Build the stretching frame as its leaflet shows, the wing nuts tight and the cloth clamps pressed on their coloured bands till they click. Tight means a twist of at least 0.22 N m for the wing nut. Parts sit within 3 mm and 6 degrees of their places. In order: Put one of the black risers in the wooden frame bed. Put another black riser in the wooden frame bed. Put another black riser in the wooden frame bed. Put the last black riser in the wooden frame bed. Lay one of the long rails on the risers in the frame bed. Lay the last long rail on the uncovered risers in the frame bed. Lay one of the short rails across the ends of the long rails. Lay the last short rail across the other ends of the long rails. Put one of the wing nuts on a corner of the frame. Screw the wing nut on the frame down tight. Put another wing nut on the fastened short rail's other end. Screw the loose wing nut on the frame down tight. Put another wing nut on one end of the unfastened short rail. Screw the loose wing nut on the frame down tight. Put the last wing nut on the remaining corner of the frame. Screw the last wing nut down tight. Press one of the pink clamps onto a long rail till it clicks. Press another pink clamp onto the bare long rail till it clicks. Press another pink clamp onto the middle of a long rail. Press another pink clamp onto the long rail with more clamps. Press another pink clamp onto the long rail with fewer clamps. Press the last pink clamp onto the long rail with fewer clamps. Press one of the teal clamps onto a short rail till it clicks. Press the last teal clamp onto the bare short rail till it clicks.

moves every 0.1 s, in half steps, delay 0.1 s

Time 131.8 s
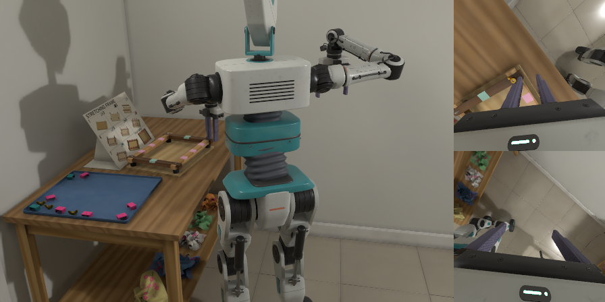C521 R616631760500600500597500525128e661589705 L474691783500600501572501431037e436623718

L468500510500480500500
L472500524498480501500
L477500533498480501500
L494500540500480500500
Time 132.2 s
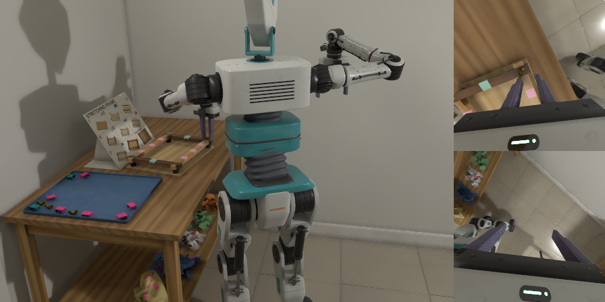C521 R616631760500600500597500525128e661589706 L468691787500600500582500443037e437621719

L515500541500482500500
L524498543503482501500
L527498540503480501500
L531500524502480499500
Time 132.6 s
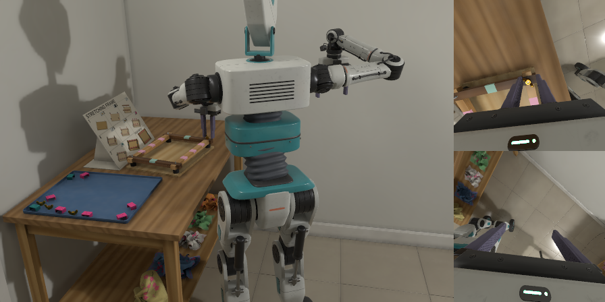C521 R616631760500600500597500525128e661589706 L472691796500600500590500456037e448619725

L537500509502480499500
L537500492500482500500
L536500480500482500500
L520500471500480500500
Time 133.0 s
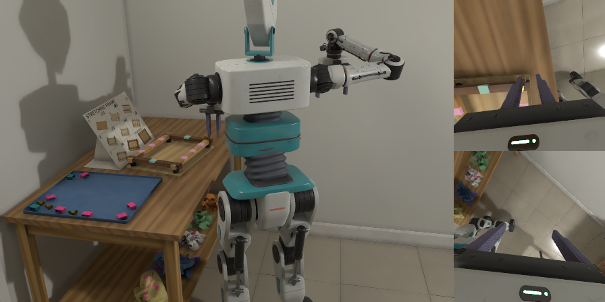C521 R616631760500600500597500525128e661589706 L479691795500600500595500469037e451619726

L502502466500480500500
L490502461500480500500
L488502462499480498500
L478500476499480498500
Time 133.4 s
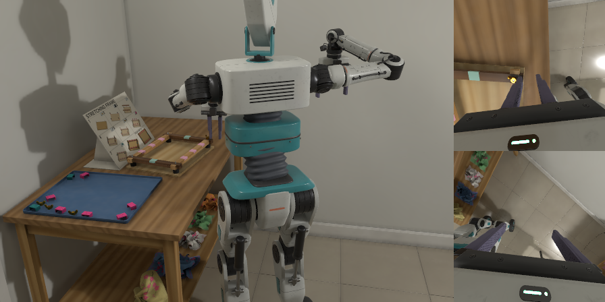C521 R616631760500600500597500525128e661589706 L479691788499600501599501484037e443624721

L468500491497480499500
L461500504498480501500
L462502514498480501500e494488502
L472500530500480500500
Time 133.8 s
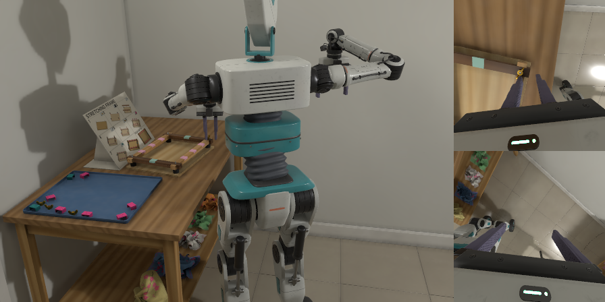C521 R616631760500600500597500525128e661589706 L472691788500600500600500499037e440623720

L487500540500482500500
L492498528501490502500
L491498511503490501500
L494500502503458501500
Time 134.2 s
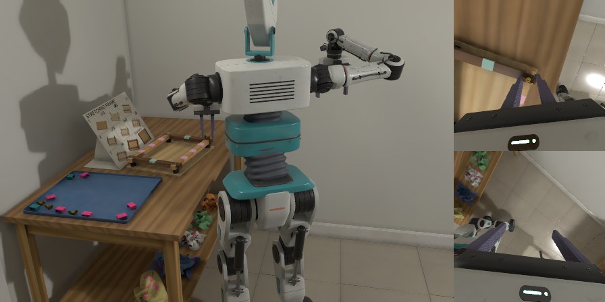C521 R616631760500600500597500525128e661589706 L469691793500600500600500510037e444621723

L498500501500422500500
L502500499500404500500
L502502499500408500500
L500502500500442500500
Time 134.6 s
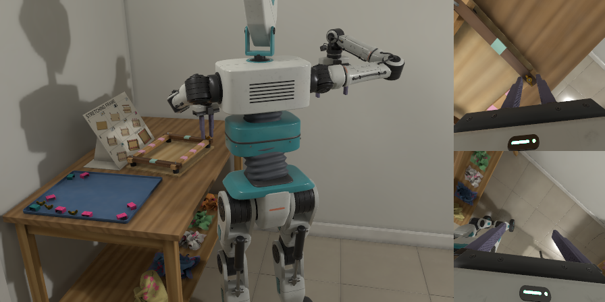C521 R616631760500600500597500525128e661589706 L469691793500600500574500567037e445623722

hold
hold
hold
L499500498500504500497
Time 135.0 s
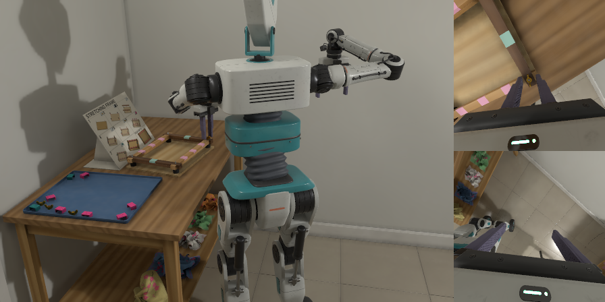C521 R616631760500600500597500525128e661589706 L469691793500600500568500573037e445623722

L499500498500506500500
L500500500500508500500
L500500500500508500500
L500498500500510500497
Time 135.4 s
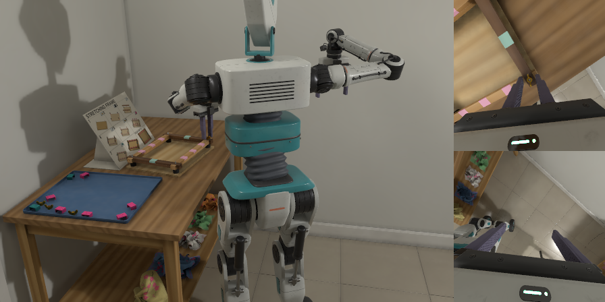C521 R616631760500600500597500525128e661589706 L469691793500600500572500570034e445623722

L500500500500514500500
L500500500500524500497e494492502
L500500500500538500500
L500498500500556500497
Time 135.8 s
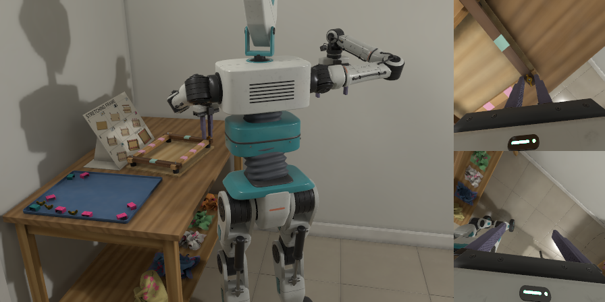C521 R616631760500600500597500525128e661589706 L469691793500600500583500555028e444622722

L500500500500572500500
L500500500500586500497
L500500500500596500500
L500500500500600500497
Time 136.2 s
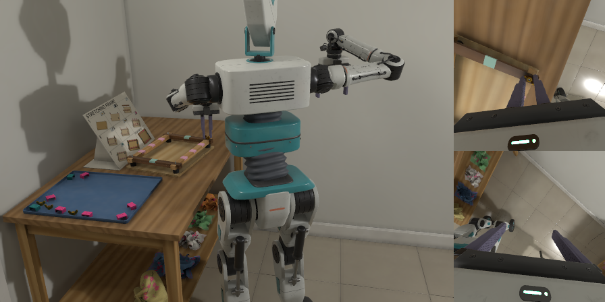C521 R616631760500600500597500525128e661589706 L469691793500600500600500496022e443621722

L500500500500600500500
L500500500501600502497e495486504
L500500500501600502500
L500500500500602500497
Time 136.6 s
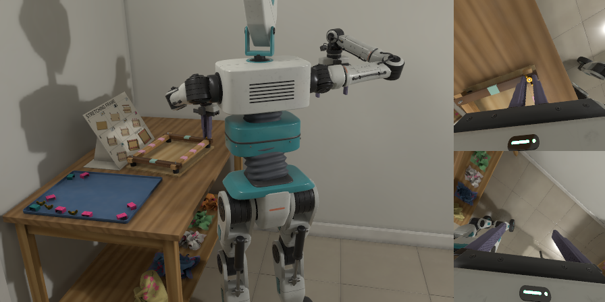C521 R616631760500600500597500525128e661589706 L469691793500600501570501428017e442619723

L500500500498602501500
L500500500498600501497
L500500500500600500500
L500500500500602500500
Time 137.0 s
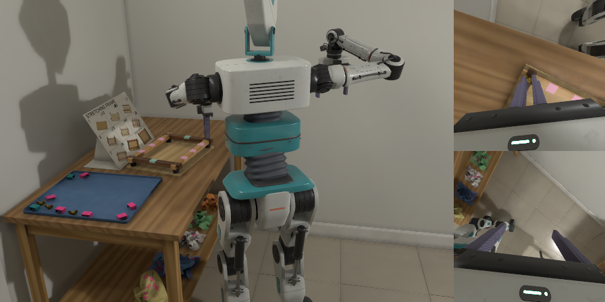C521 R616631760500600500597500525128e661589706 L469691793500600500502500400014e442618723

L498500501501602502500e494488502
L498500501500602500500
L500500500500596500500
L500500500500562500508
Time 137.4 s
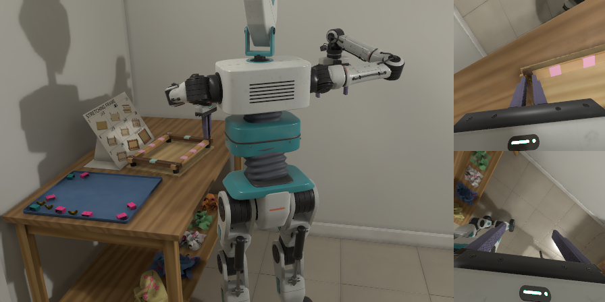C521 R616631760500600500597500525128e661589706 L469691793500600500435500424015e442616724

hold
hold
hold
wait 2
L500500500500542500500
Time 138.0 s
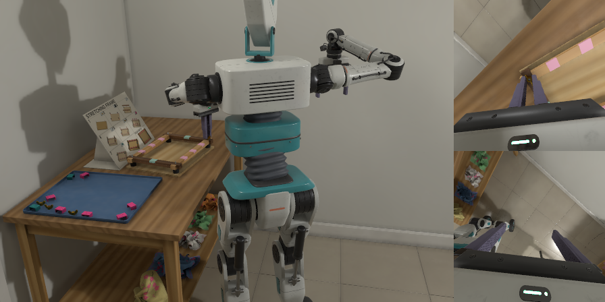C521 R616631760500600500597500525128e661589706 L469691793500600500428500431016e442616724

L500500500500576500500
L500500500500558500508
hold
L500500500500510500500
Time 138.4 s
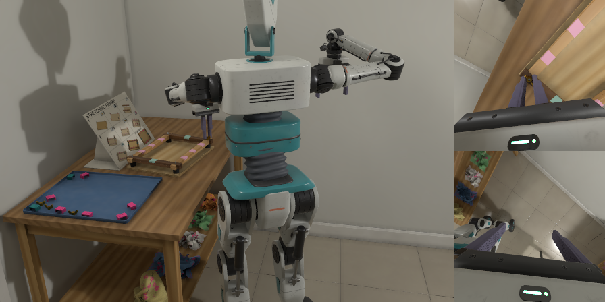C521 R616631760500600500597500525128e661589706 L469691793500600500409500458018e441616724

hold
L500500500500504500508
hold
hold
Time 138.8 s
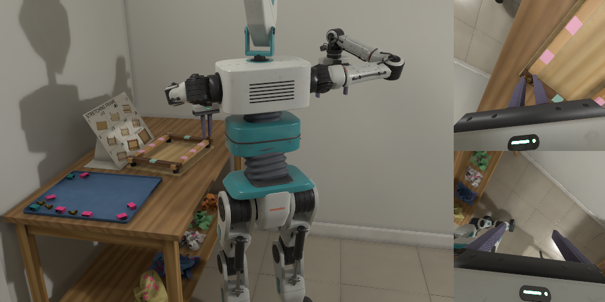C521 R616631760500600500597500525128e661589706 L469691793500600500408500460019e441616724

L500500500500504500524
hold
hold
hold
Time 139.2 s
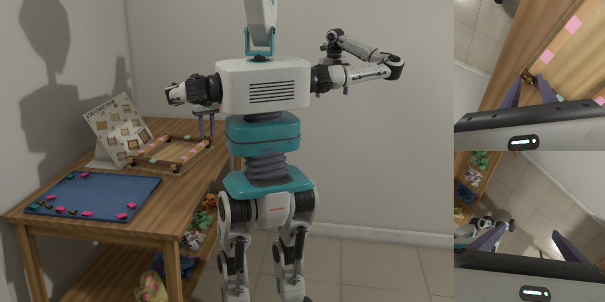C521 R616631760500600500597500525128e661589706 L469691793500600500408500461043e441616724

L499488498
L497468497500498500500
L483462480500492500500
L464474453500482500500e430494466
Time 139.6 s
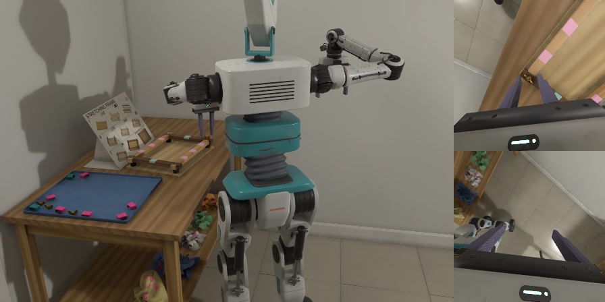C521 R616631760500600500597500525128e661589706 L467686792500600500409500459043e437614723

L446488429500474500500e410498447
L436496418500468500500
L435500414499466498500
L435502414497468499500
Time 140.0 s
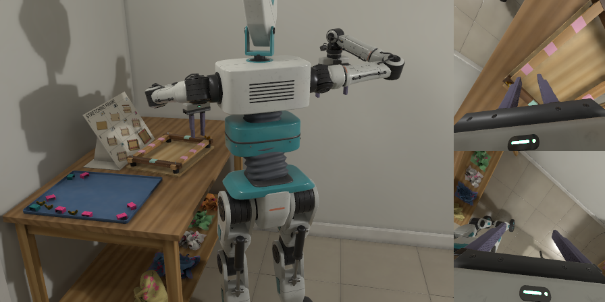C521 R616631760500600500597500525128e661589705 L455684775500600501420501440043e418615709

L433500414497468499500
L432502412497466499500
L432500412498466501500
L435500414498468501500
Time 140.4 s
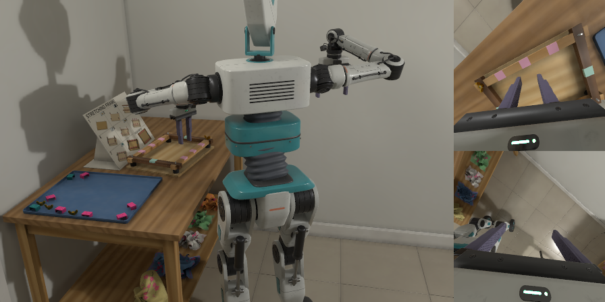C521 R616631760500600500597500525128e661589705 L440684756499600501437501422043e403614690

L435502414497468499500
L433502414497468499500
L433500414498468501500
L435500416500468500500
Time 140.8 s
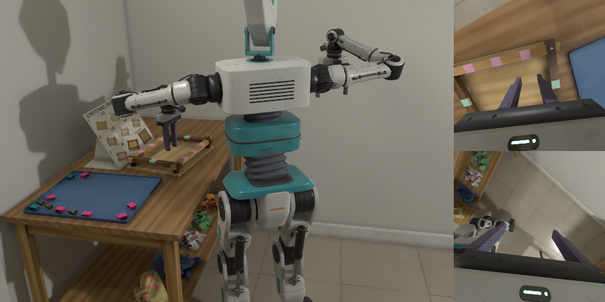C521 R616631760500600500597500525128e661589705 L425684737499600501458501409043e395609669

L435500414499466498500
L435500414497466499500
L433502414498468501500
L433504416498468501500
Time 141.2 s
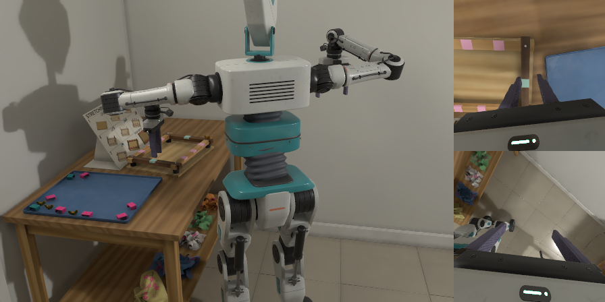C521 R616631760500600500597500525128e661589705 L411684719500600501482501402043e393600647

L435506416500468500500
L435510414500468500500
L435510414500468500500e521454433
L433510416500468500500
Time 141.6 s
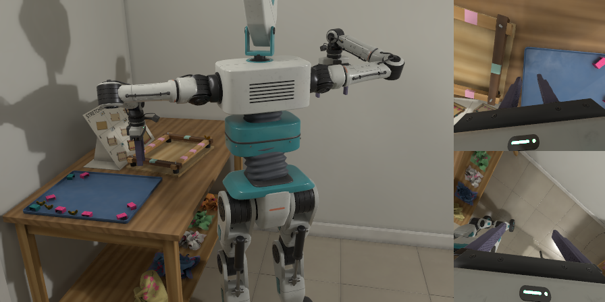C521 R616631760500600500597500525128e661589705 L397686700499600501507501400043e396588631

L433512416500468500500
L435512414497468499500
L435510416498468501500
L435512416500468500500
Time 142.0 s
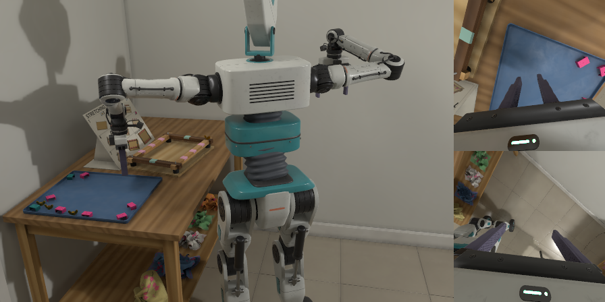C521 R616631760500600500597500525128e661589706 L383689681500600500531500405043e401580621

L433512414500468500500
L433510414500468500500e516492476
L435510416500468500500e512498479
L435512416500468500500e508498487
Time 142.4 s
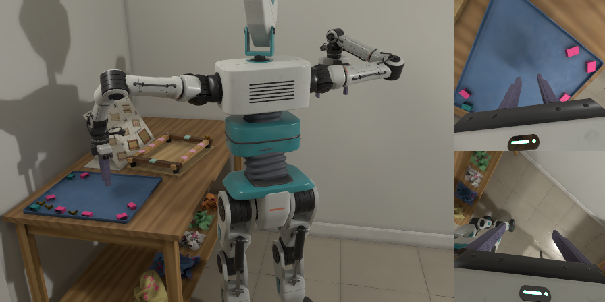C521 R616631760500600500597500525128e661589706 L368691663500600501553501415043e405578616

L435512416498468501500e504504492
L433512416499468503500
L437510419499470503500
L440510423500472500500
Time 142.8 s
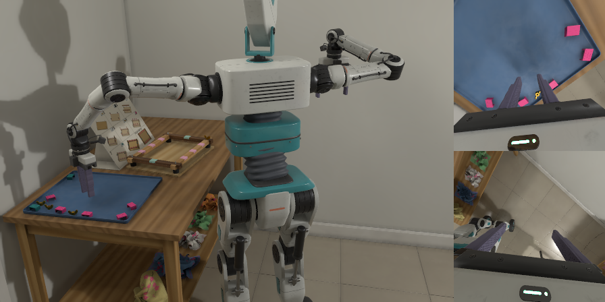C521 R616631760500600500597500525128e661589706 L354694644500600501572501430043e405580614

L453514437500476500500
L468524458498484501500
L481522479499492503500
L491510492
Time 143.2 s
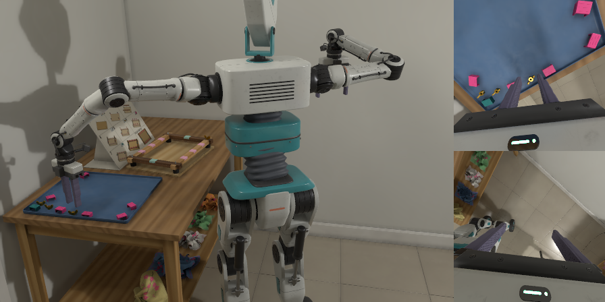C521 R616631760500600500597500525128e661589706 L346698635500600501580500440043e403584616

hold
hold
hold
hold
hold
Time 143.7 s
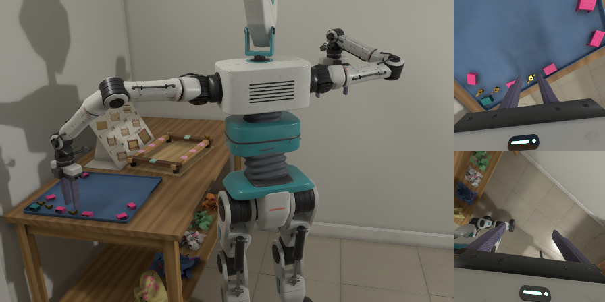C521 R616631760500600500597500525128e661589706 L346698634499600500580501440043e403584616

hold
L501518502
L501536502
L501538502
L500528500
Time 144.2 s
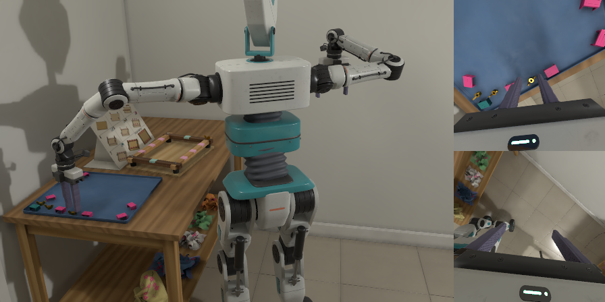C521 R616631760500600500597500525128e661589706 L346704634499600500580501440043e401587619

L500514500
L500504500
hold
hold
L500500500499500498460
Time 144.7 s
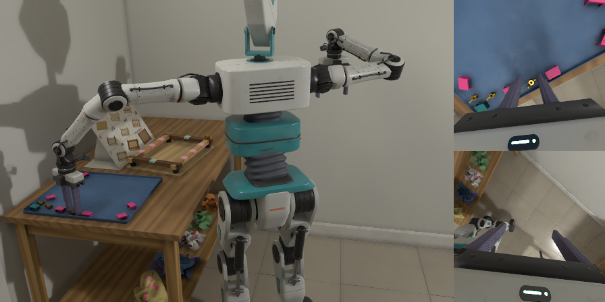C521 R616631760500600500597500525128e661589706 L346706634499600500580501440043e401588620

L500500500499500498460
L500500500500500500460
hold
L499500498500500500461
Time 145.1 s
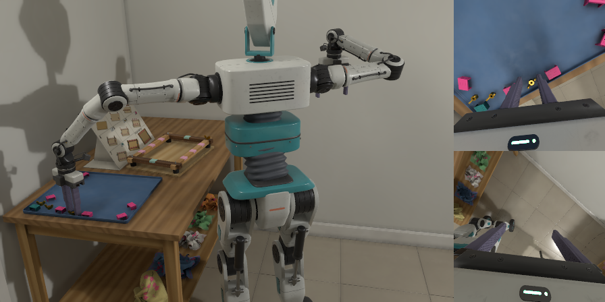C521 R616631760500600500597500525128e661589706 L346706634500600500580500440018e401588620

hold
hold
hold
L500490500
L500470500
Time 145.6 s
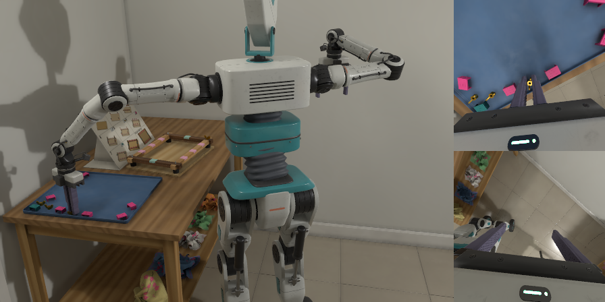C521 R616631760500600500597500525128e661589706 L346705634500600500580500440013e401588620

L507452508
L513440527500498500500
L523444552500494500500
L535462577500492500500
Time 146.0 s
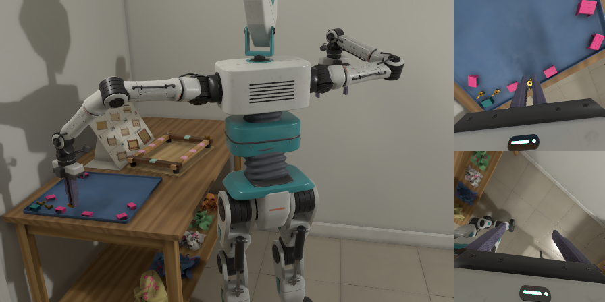C521 R616631760500600500597500525128e661589706 L348695638499600500581501441013e404581615

L544476591500490500500
L545480595499490498500
L545480595501490497500
L545480595502490499500
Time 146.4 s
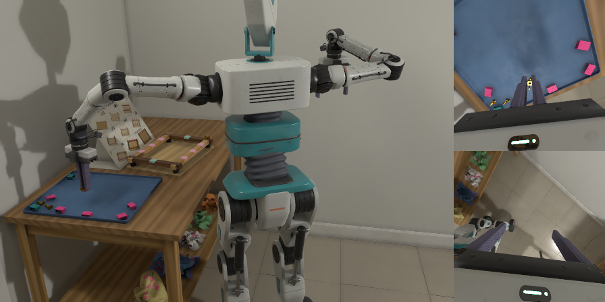C521 R616631760500600500597500525128e661589706 L357689658499600500585500447013e403578618

L542480592502490499500
L540482586501492497500
L534486573500494500500
L526490555500494500500
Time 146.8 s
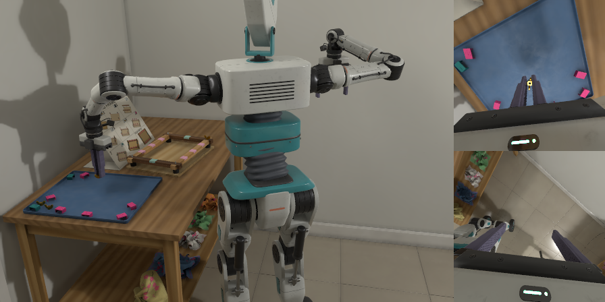C521 R616631760500600500597500525128e661589706 L366685677500600500588500453013e401580622

L515492533
L507496515
hold
hold
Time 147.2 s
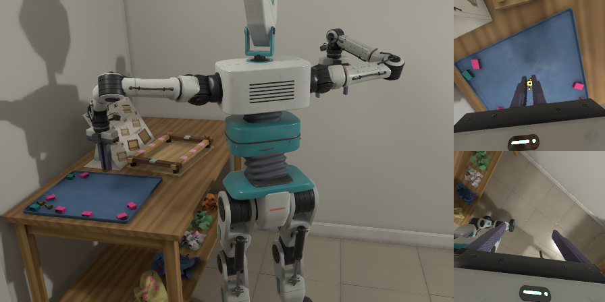C521 R616631760500600500597500525128e661589706 L369683683499600500589501455013e400581624

hold
B501500496
B502500485
B504500470
R502500499 L501500502 B507500456
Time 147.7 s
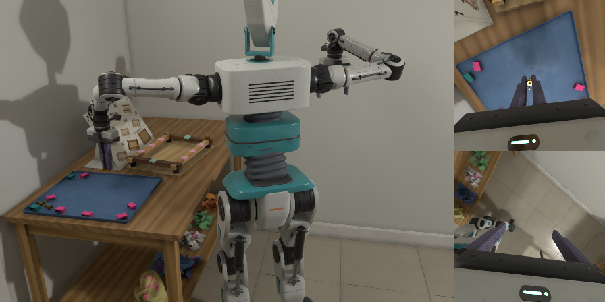C521 R619631758500600500598500522128e663589701 L369683689500600500588501452013e398581631

L500500504 B509499444
B510499436
R502502499 B510499431
B510500430
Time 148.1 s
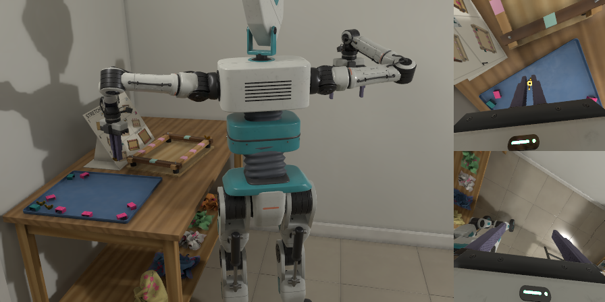C521 R634631745500600500600500505128e668588679 L377683721500600500578500438013e395582660

B510500433
B509500440
B508499450
B506499462
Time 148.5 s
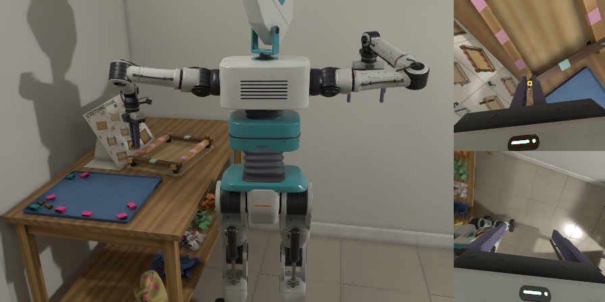C521 R649631727500600500599500485128e669588657 L391683754500600500565500424013e397582690

B503500477
R499498501 L499500499
L497500497
R499500501
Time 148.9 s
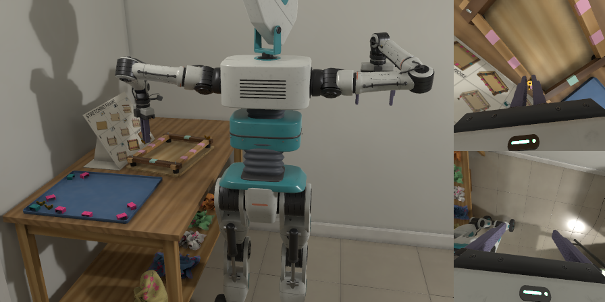C521 R652631721500600500598500479128e669589653 L396683763500600500560500420013e398581695

L501500499
hold
hold
L505498517500492500500
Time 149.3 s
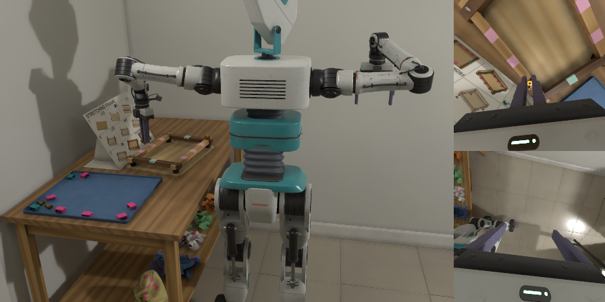C521 R652631722500600500598500479128e669589653 L396683762500600500560501420013e398581695

L512498536500484500500
L519496551500478500500
L523496564500472500500
L525494575500466500500
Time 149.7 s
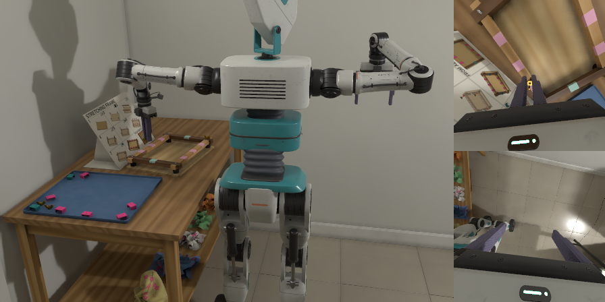C521 R652631722500600500598500479128e669589653 L399683771500600500570500429013e398587703

L528494581501464501500
L530494583501464501500
L528494581501464501500
L527494583500464500500
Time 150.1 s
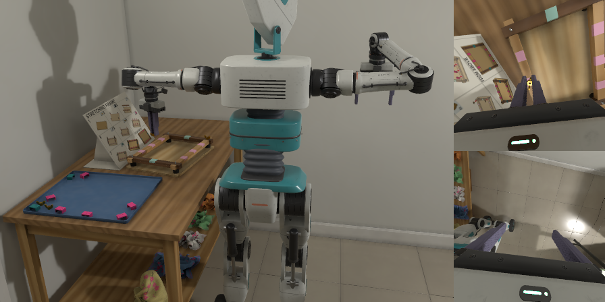C521 R652631722500600500598500479128e669589653 L406681788500600500587500450013e401598717

L527494583500464500500
L528496581501464501500
L528494581501466501500
L527494577501468501500e550518572
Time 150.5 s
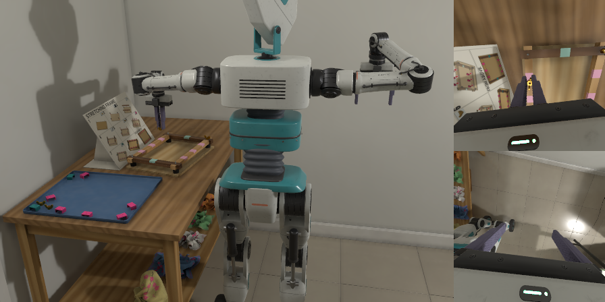C521 R652631722500600500598500479128e669589653 L412680806500600500597500476013e410607733

L524496568501470501500e550508566
L519496554501476501500
L512496538501482501500
L507498521
